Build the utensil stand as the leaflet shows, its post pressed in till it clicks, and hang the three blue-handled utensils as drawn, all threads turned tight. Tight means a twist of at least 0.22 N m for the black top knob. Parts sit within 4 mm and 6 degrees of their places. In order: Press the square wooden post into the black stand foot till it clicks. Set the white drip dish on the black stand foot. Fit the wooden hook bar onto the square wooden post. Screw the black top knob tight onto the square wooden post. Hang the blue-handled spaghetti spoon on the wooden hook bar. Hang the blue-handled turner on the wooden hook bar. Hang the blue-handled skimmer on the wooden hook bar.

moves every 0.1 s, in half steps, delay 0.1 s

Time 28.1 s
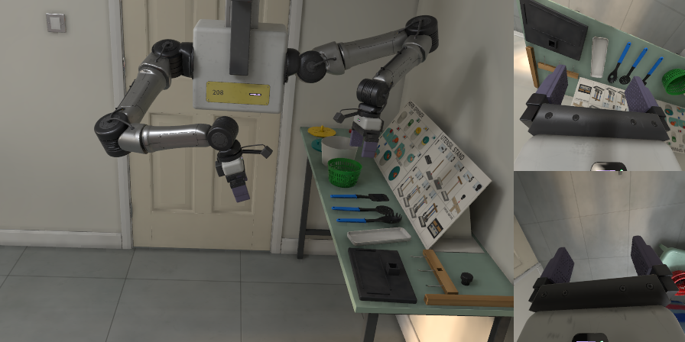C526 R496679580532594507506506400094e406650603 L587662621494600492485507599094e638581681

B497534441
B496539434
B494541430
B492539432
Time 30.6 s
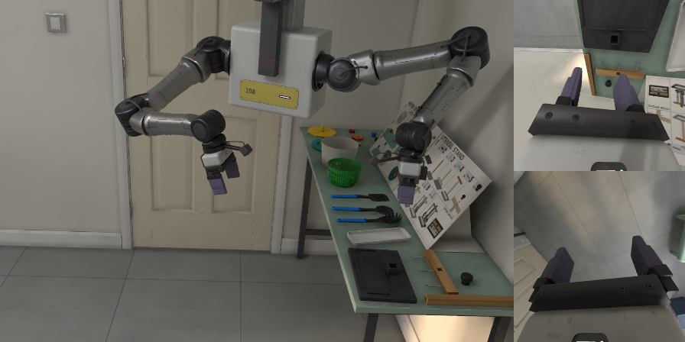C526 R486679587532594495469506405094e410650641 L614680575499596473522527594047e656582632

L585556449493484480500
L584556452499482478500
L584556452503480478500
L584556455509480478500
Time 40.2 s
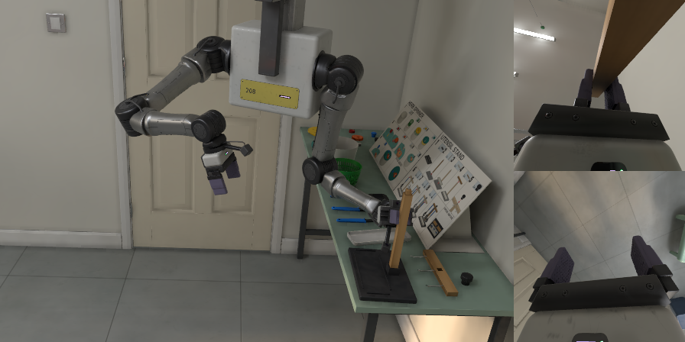C526 R487679587533594495470506405094e410650641 L612690574498455411600500498022e565704682

hold
hold
L499510498
L499502498
L499498498
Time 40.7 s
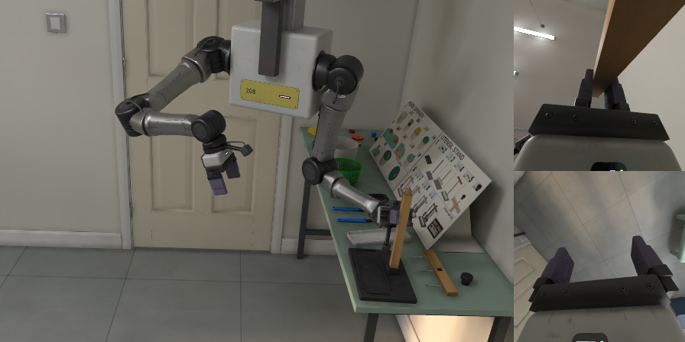C526 R487679587533594495469506405094e410650641 L612691574498455411600500498021e565704682

L499496498
hold
hold
L499496498501500502527
hold
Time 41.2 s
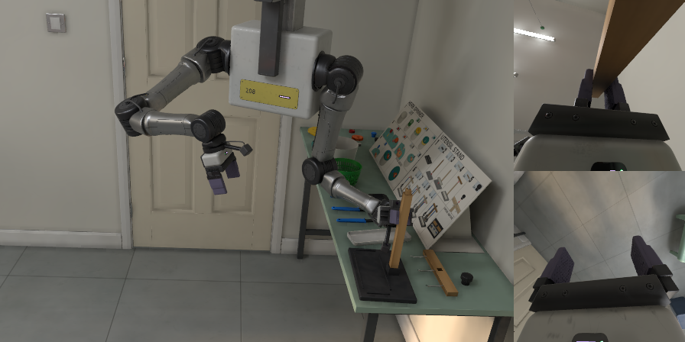C526 R486679587532594495469506405094e410650641 L612691574498456410600500498021e565704682

hold
hold
hold
L500500500
hold
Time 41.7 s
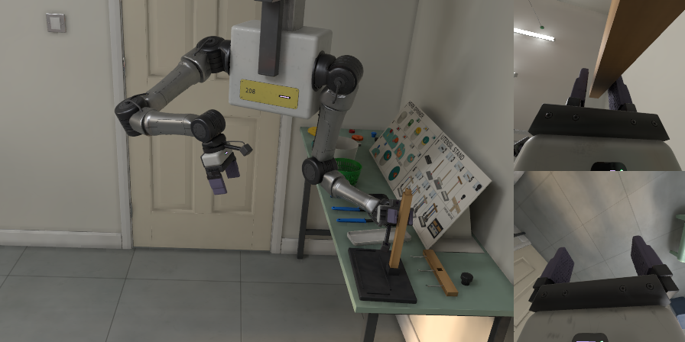C526 R486679587532594495469506405094e410650641 L612690574499456410600501498039e565704682

hold
Le512500509
Le524498515
Le529498518
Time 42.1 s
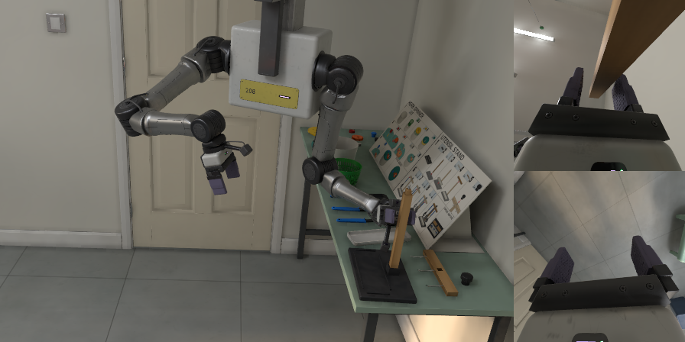C526 R486679587532594495469506405094e410650641 L612690574499457410600501498048e568704684

L500504507e522496519
L500510520e506494521
L501516534e497492530
L501524549e505486546
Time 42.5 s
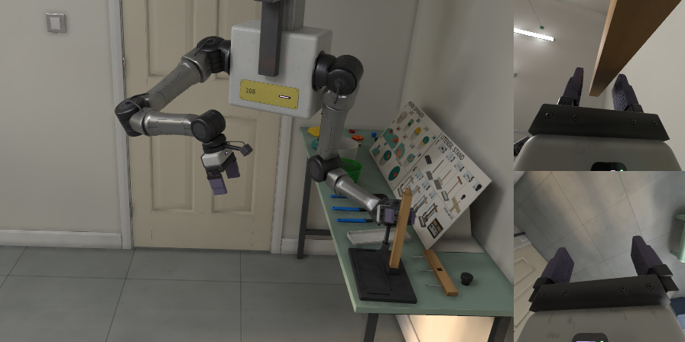C526 R487679587533594495469506405094e410650641 L612691576499457410600501498048e570703687

L504512559499500498540e521478564
L511484569499498498540e537468580
L520462570500498500540e539464583
L530458570500500500540e538462574
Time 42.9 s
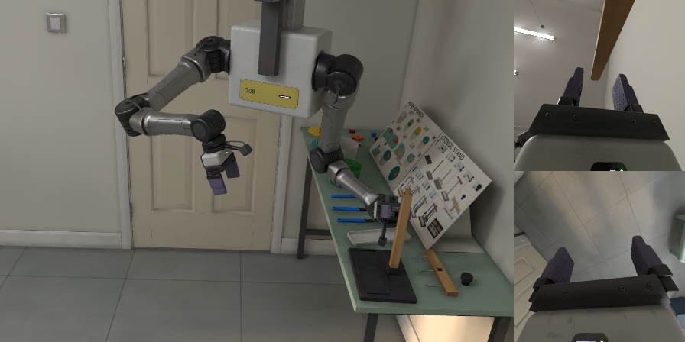C526 R486679587532594495470506405094e410650641 L613691590499456410600500499053e576697705

L533464560500502500537e529466558
L527474542e521474539
L516484525e516482525
hold
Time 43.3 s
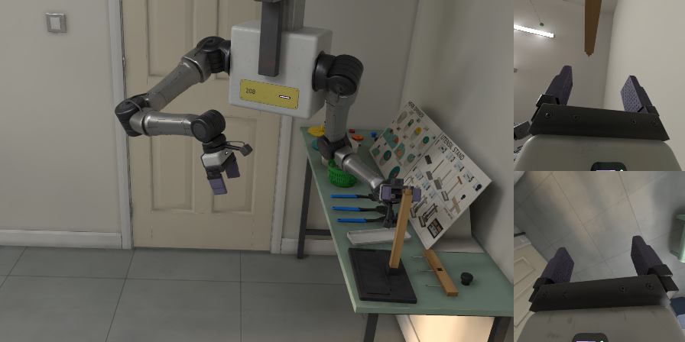C526 R486679587533594495469506405094e410650641 L619685601499457410600500499084e580691714

hold
hold
hold
hold
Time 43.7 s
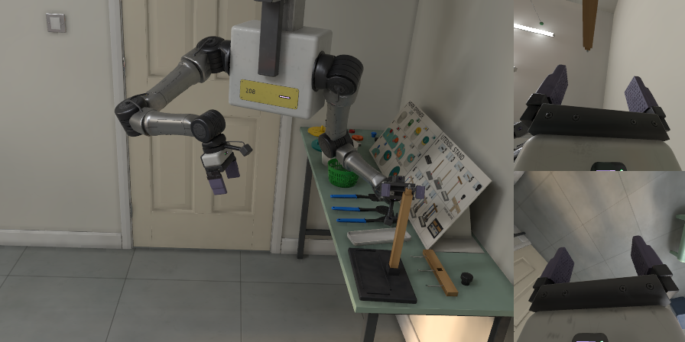C526 R486679587532594495469506405094e410650641 L620684603499457410600500498094e581690715

hold
L500500500 B501498500
B504491500
B509480501
B515468501
B520459501
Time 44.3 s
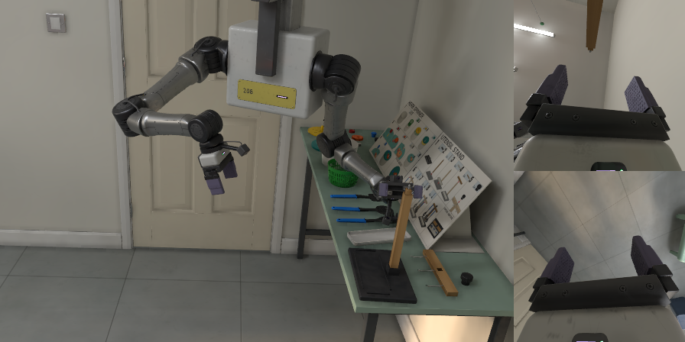C526 R483679587533594495470506405094e406650641 L616683603499457410600500499094e577690715

B523451501
B524446501
B526443501
B527442501
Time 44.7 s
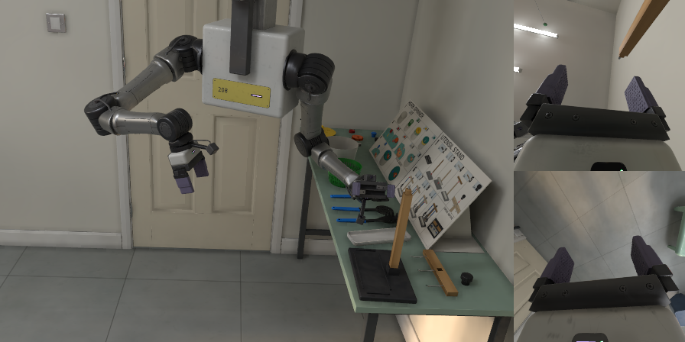C526 R457679586532594495470506405094e377650640 L590684602499457410600500499094e548690714

B527443501
B525446501
B522451501
B519459501
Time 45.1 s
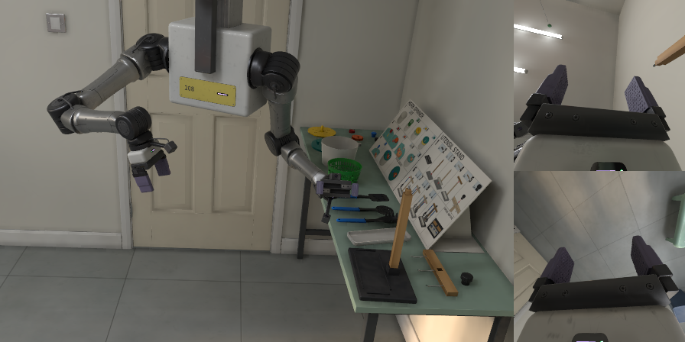C526 R430679585532594495470505405094e351650638 L563684601500457410600501499094e521690713

B514468501
B509479501
B505490500
hold
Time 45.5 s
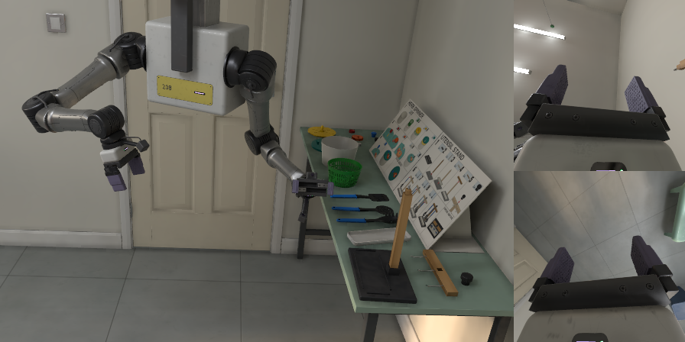C526 R417679584532595495470506405094e340650638 L550684601500457410600501500094e511690713

hold
hold
hold
hold
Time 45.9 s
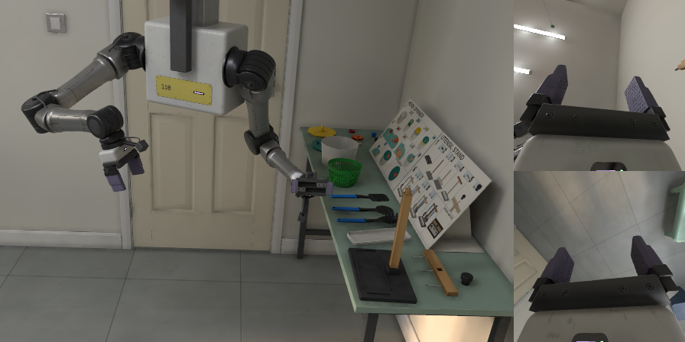C526 R417679584533594495470506405094e340650638 L550683601500457410600500499094e511690713

hold
hold
L511508504506502495500e507498502
L520516507514504489500e518492507
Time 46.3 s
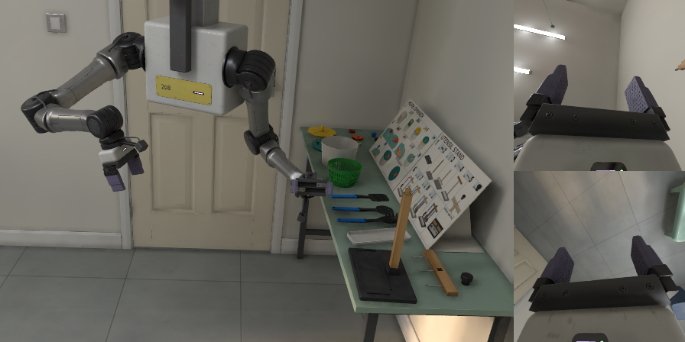C526 R417679584532594495470506405094e340650638 L550684601499457410600500499094e511690713

L530524510526508478500e540482517
L534530512536512471500e559470526
L535532514542512466500e568464527
L535532514547512463500e578452531
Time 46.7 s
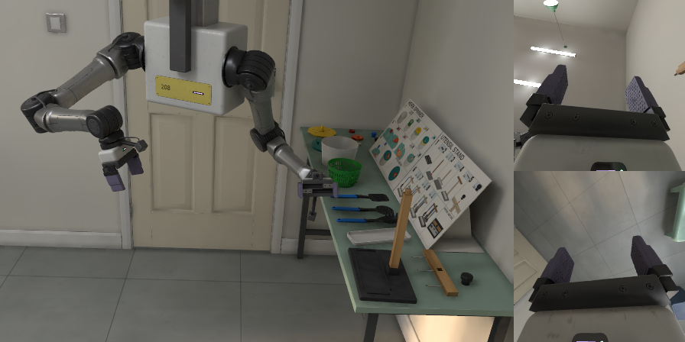C526 R417679584533594495470506405094e340650638 L555688603489474404599487492094e518687716

L534530515547514463500e601432535
L534528515547514463500e613412531
L531528514547514463500e604414519
L528530514547514463500e585428507
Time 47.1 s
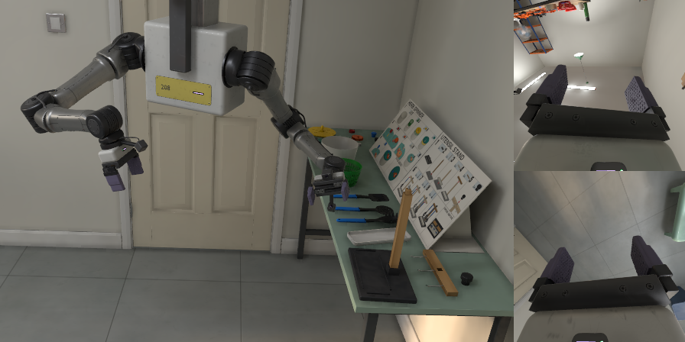C526 R417679584533594495470506405094e340650638 L563695606478514403590466474094e539673723

L529530516545514464500e570440497
L532526516545514464500e557454490
L532526516547514463500e541476485
L532528516547512463500e524500479
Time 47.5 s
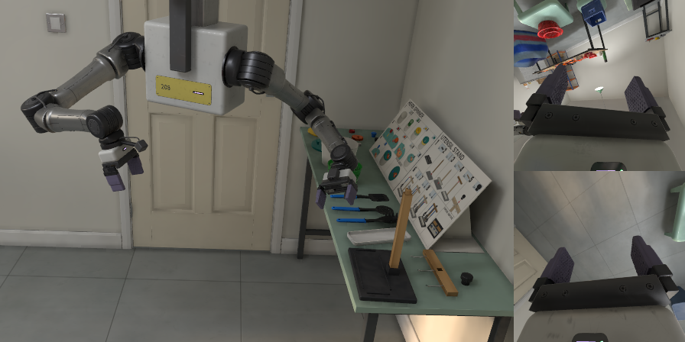C526 R417679584533594495470506405094e340650638 L569701610477552418575456451094e554660723

L533528518547512463500e512518473
L534526519547514463500e508530467
L537526520549514461500e506538461
L537526520549514461500e503542458
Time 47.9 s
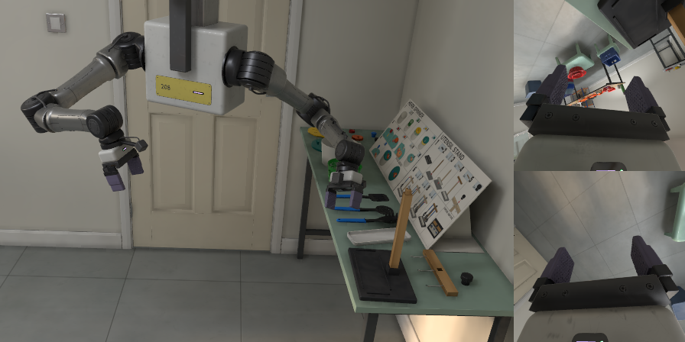C526 R417679584532594495470506405094e340650638 L577708614491584447555460426094e558664716

L537524520547514463500e501542454
L538526521547514463500e503538453
L540528523547514463500e522514459
L541528522547514463500e543486463
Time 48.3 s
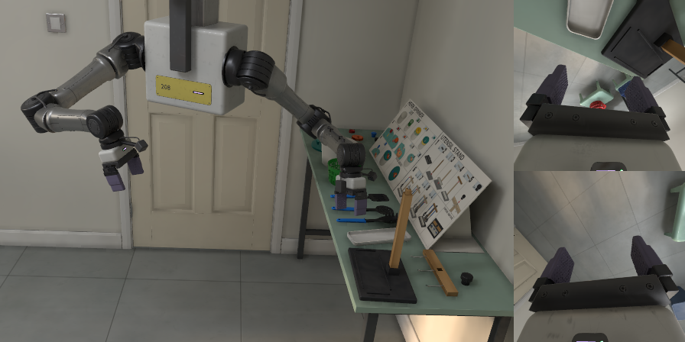C526 R417679584532594495470506405094e340650638 L586713619513597480537476410094e561671706

L544528522545514464500e546474465
L543530521539512469500
L535532516526508481500
L526530511
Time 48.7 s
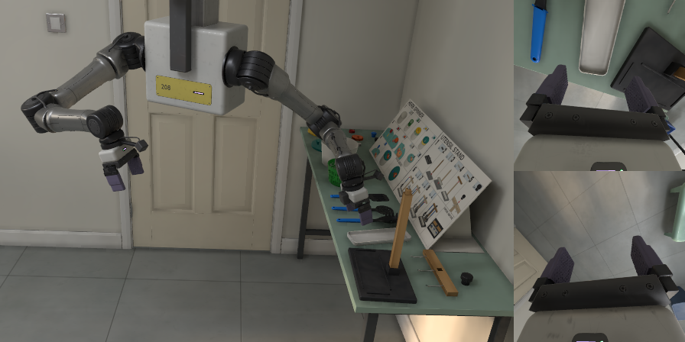C526 R417679584533594495470506405094e340650638 L595720623536593507525498403094e569666700

L514518505502500499500
hold
L499500498500500500500
hold
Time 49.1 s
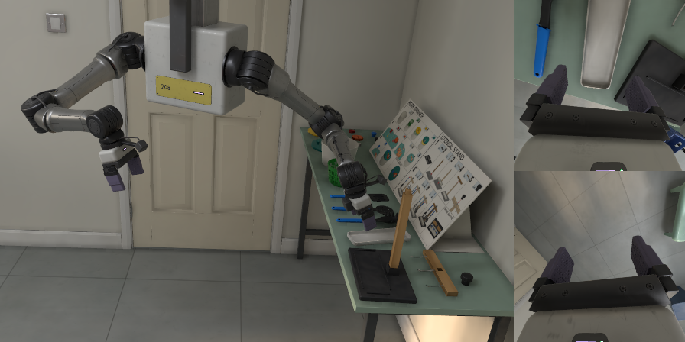C526 R417679584533594495470506405094e340650638 L598723624538592510525500403094e569666700

L500502500
L503512500
L507524500
L511540502
L515550504
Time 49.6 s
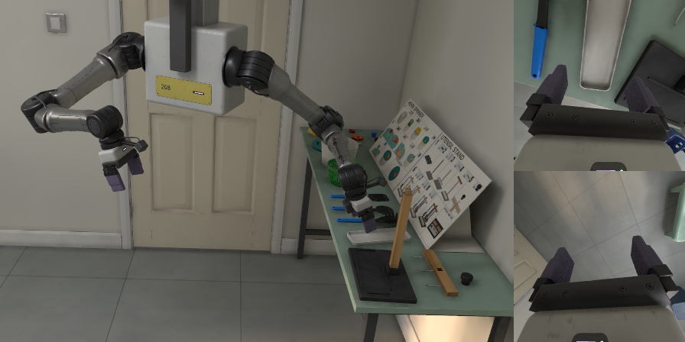C526 R417679584532594495470506405094e340650638 L598725624538592510525500403094e569667699

L516550505
L515542504500500500471
L511530502
L508518501
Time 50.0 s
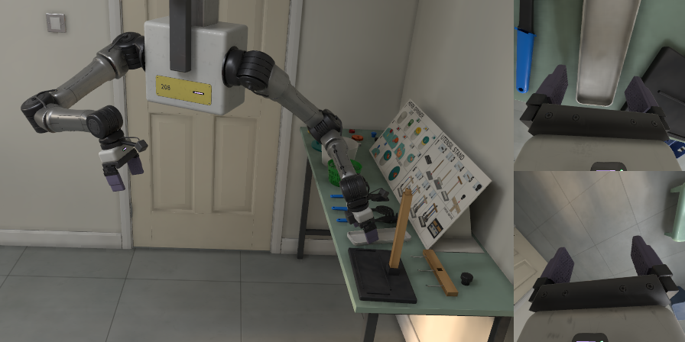C526 R417679584532594495470506405094e340650638 L602736625537592510525500403094e567670697

L504508502
hold
hold
L500500500
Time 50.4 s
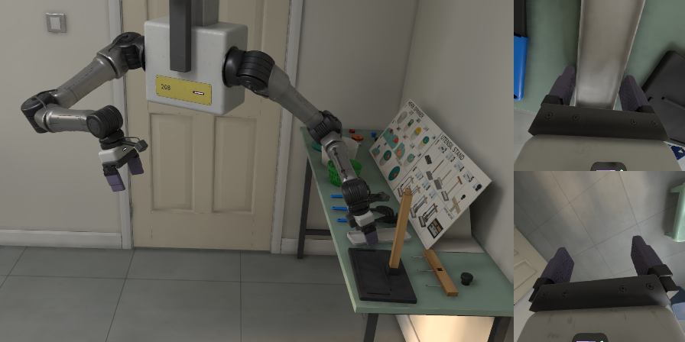C526 R417679584533594495470506405094e340650638 L603738626538592510525500403070e567670697

hold
L500500500500500500495
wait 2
L500486500
L499472498498502497500
L501462494490504487500e493496520
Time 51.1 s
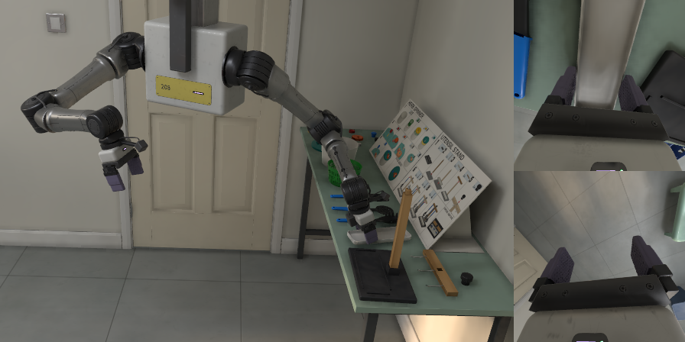C526 R417679584532594495470506405094e340650638 L603736625538592509525500403069e567670697

L498460491482504479500
L493464488474506472500
L490466483469510468500
L487470480468514467500
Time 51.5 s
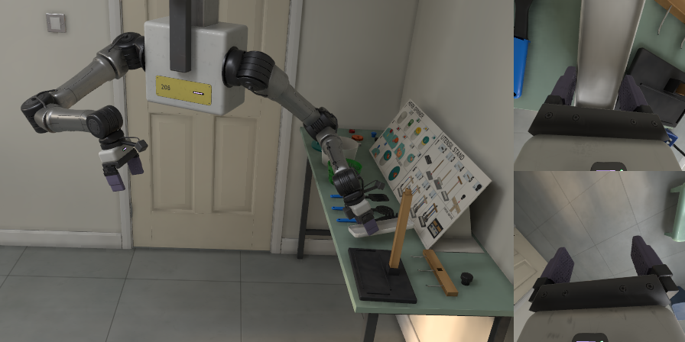C526 R417679584532594495470506405094e340650638 L602728623553585494519481404069e564670703

L488474477468518467500
L484478475467520470500
L484480475468522471500
L484480475470524470500
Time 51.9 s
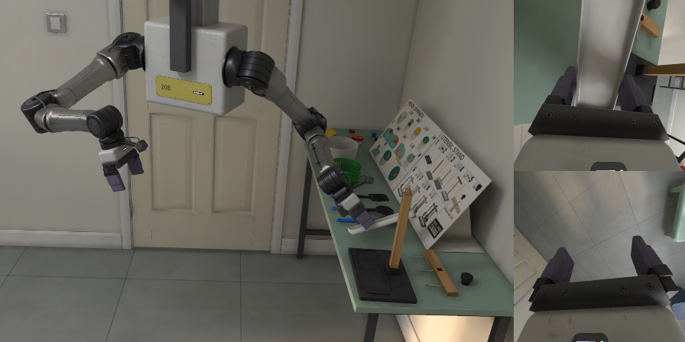C526 R417679584532594495470506405094e340650638 L598722617569562464495454411069e553673712

L481482474471528472500
L480484473474532475500
L480486473476534475500
L478486474479536476500
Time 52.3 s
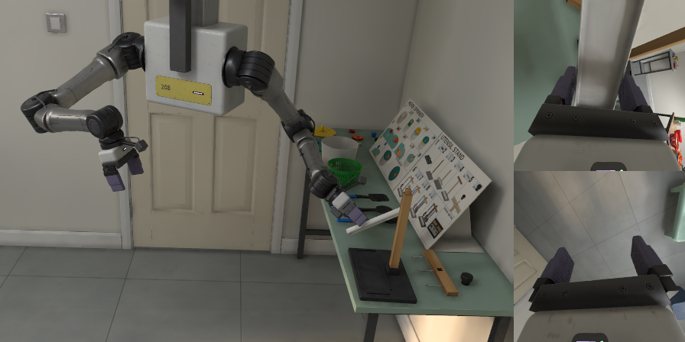C526 R417679584532594495470506405094e340650638 L594718611568538438466441427069e542678716

L476488475480538477500
L475488474484540479500
L474492472490542480500
L477494472496544481500
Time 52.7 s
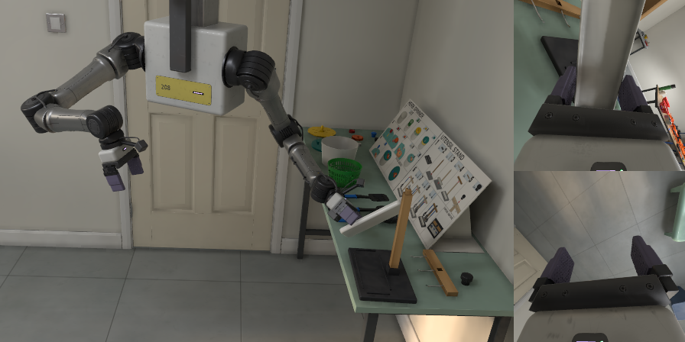C526 R417679584532594495470506405094e340650638 L590716606554522419440442445069e534682716

L475496474498546481500
L475498474502546483500
L474500472508544484500
L478502471514542485500
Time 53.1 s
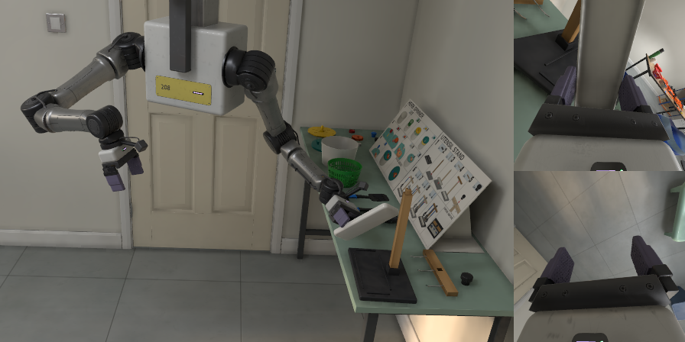C526 R416679584532594495470506405094e340650638 L584716600526517405418451469069e529687711

L481504472518542484500
L482506473524540485500
L485510474528536484500e624424482
L492514473532532486500
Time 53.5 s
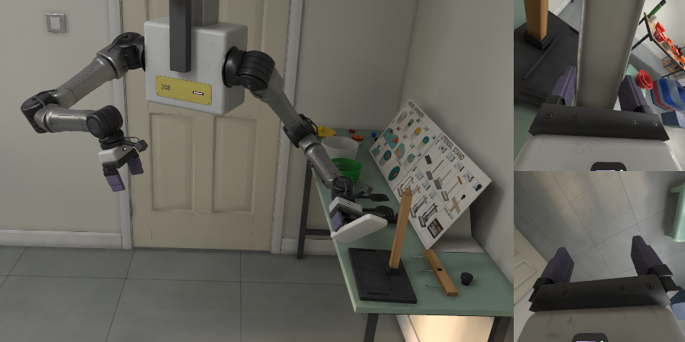C526 R417679584532594495470506405094e340650638 L580717594499531405407465489069e547679710

L498516474536530485500
L504518475538526484500
L509520478538520484500e620372400
L509516486532514486500e571418422
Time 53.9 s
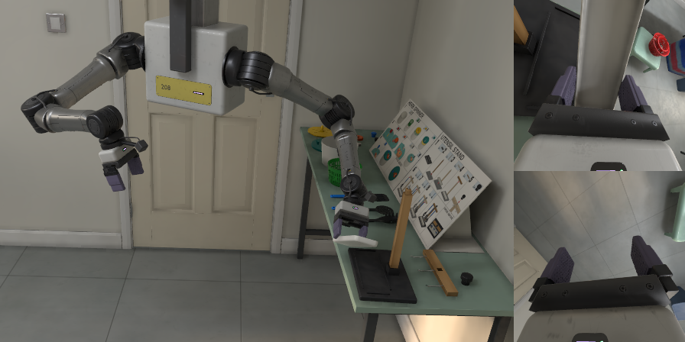C526 R417679584533594495470506405094e340650638 L580721589485556418403477501069e577656699

L510512490526510488500e531464452
L511514494523506490500e514486469
L516512495524504489500e510496473
L527514492532504486500e504510472
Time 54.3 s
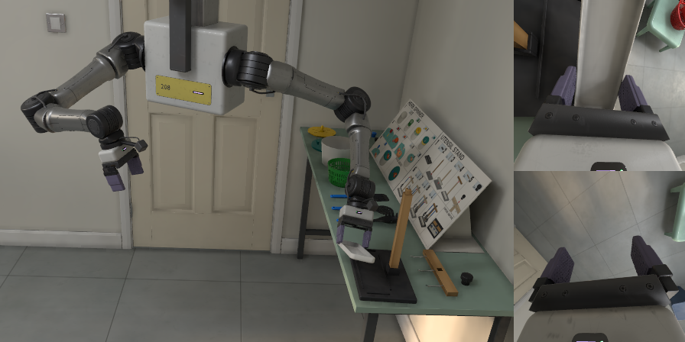C526 R416679584532594495470506405094e340650638 L582724587485572432401484505069e587645686

L535518494538502481500e500520470
L539518496539498479500e496528468
L542518499534496482500e492532473
L542516499522498489500e490532483
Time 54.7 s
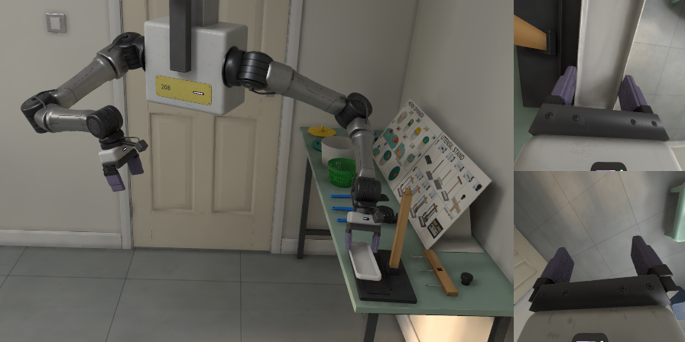C526 R417679584532594495470506405094e340650638 L591728586497591458400498502069e587650678

L537514500e487532492
L520508500e492518499
L506502501e497506500
hold
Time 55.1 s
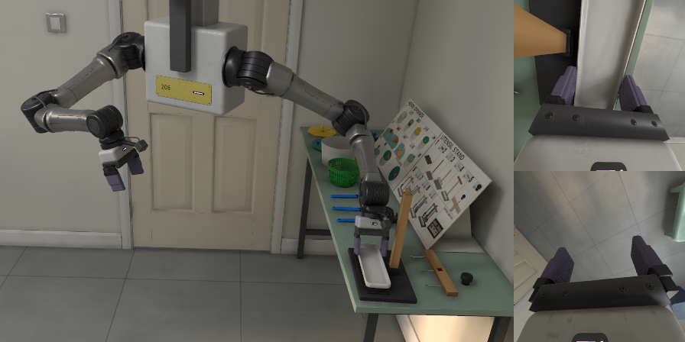C526 R417679584532594495470506405094e340650638 L596730586499592461400500502069e585654677

hold
L500508500e494512502
L498516501e487524502
L500520503e485526504
L501518502e487524502
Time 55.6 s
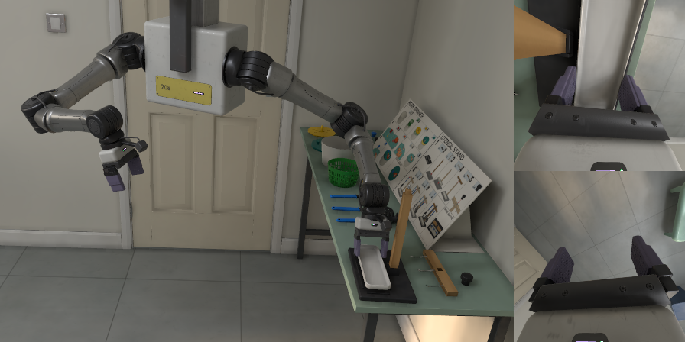C526 R417679584533594495470506405094e340650638 L596732586499592461400500502069e584656678

L500510500e491516502
hold
hold
hold
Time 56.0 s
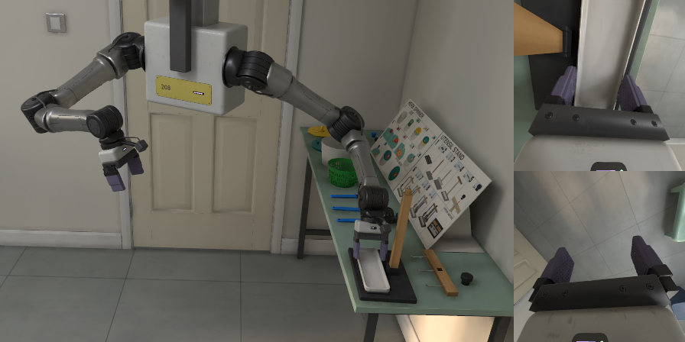C526 R417679584533594495470506405094e340650638 L596734586499592461400500502069e582660678

L500500500500500500517
hold
hold
hold
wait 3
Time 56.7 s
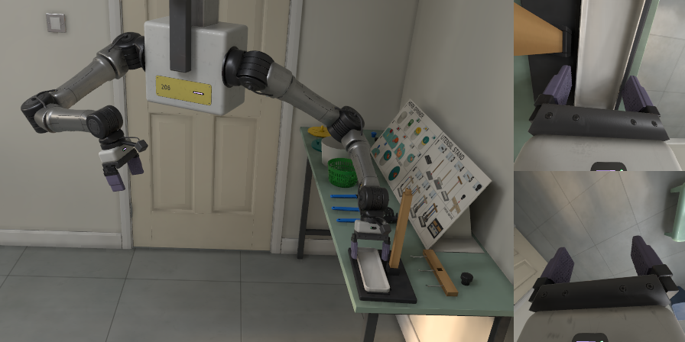C526 R417679584533594495470506405094e340650638 L596734586499592461400500502086e582660678

hold
L500492500
L500478503
L492466506500500500470e499494518
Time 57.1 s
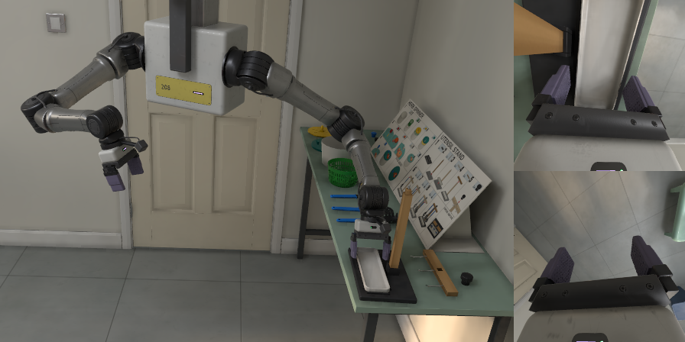C526 R417679584532594495470506405094e340650638 L596733586499592461400500502086e582659678

L477458510503502500500e489508526
L451460514506504501500e480520530
L426466518508508501500e479524528
L410474517508512501500e486514521
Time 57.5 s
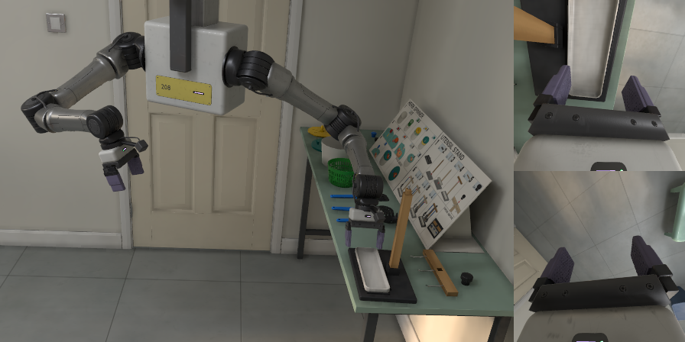C526 R417679584532594495470506405094e340650638 L586724589498593465400499505074e579662685

L406480518508512501500
L404484519509512498500
L406486521506510498500
L408486521504506499500
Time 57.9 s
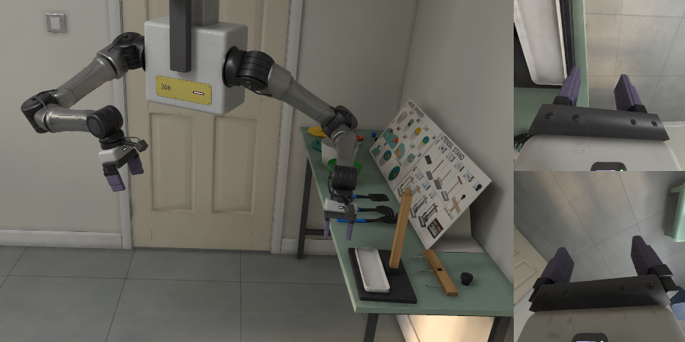C526 R417679584532594495470506405094e340650638 L568720592496595470401500513056e578662687

L414486522503504500500
L430486517
L451488514500502500500
L472492509
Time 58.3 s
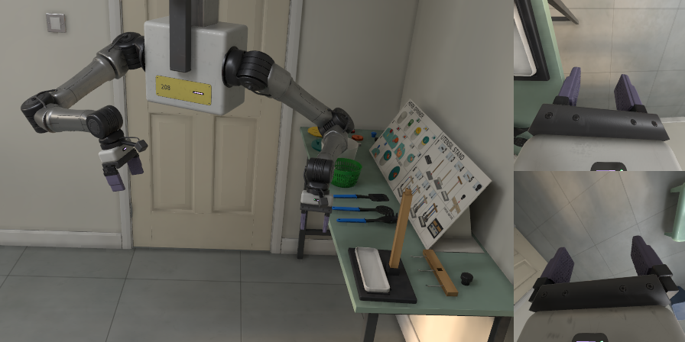C526 R417679584532594495470506405094e340650638 L552717596496596471401500515056e576665688

hold
hold
hold
L500498500
B500501500
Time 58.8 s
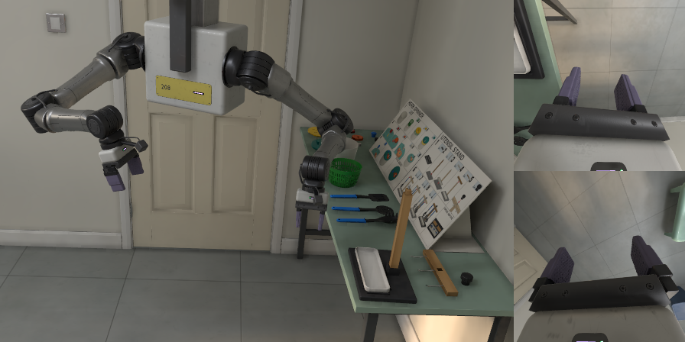C526 R417679584533594495470506405094e340650638 L549716597496596471401500516056e575665689

L500500500 B497507504
B492518511
B486531518
B481542524
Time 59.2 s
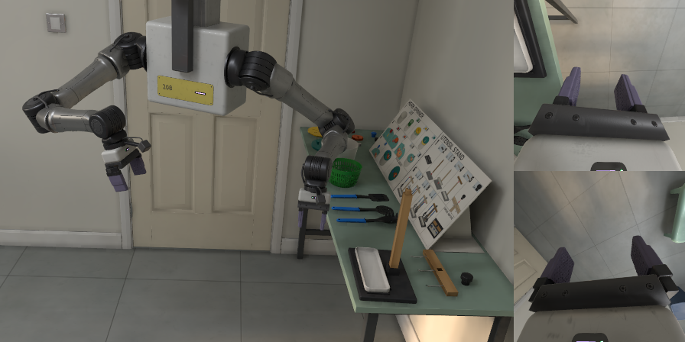C526 R421679584532595496472505404094e344650636 L553716599496596471401500514056e579665690

B479550529
B478555533
B479557533
B481556532
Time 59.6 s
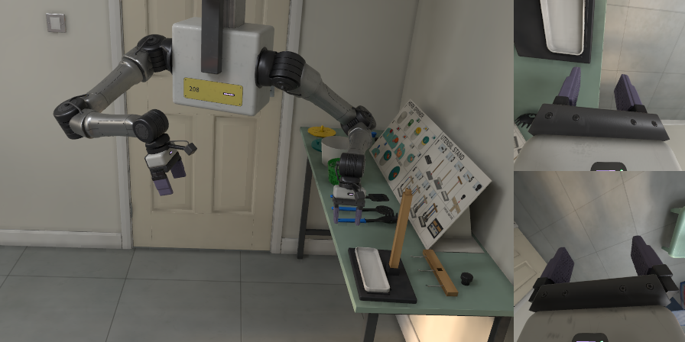C526 R458679582533594499481506402094e380650625 L588716610499596471400500505056e607665705

B484552529
B488543524
B491532518
B495519511
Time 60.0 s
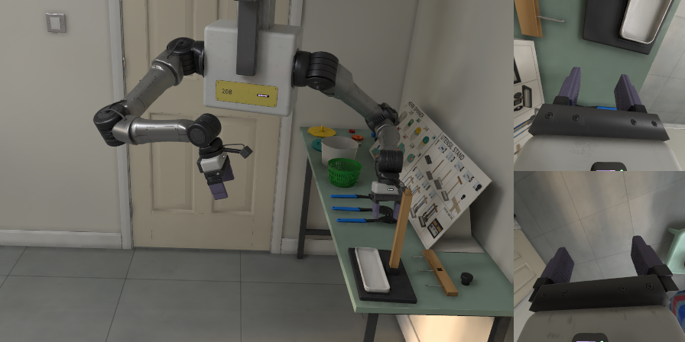C526 R488679581533594502489506401094e401650620 L616716619501596471400500497056e623665713

hold
hold
hold
hold
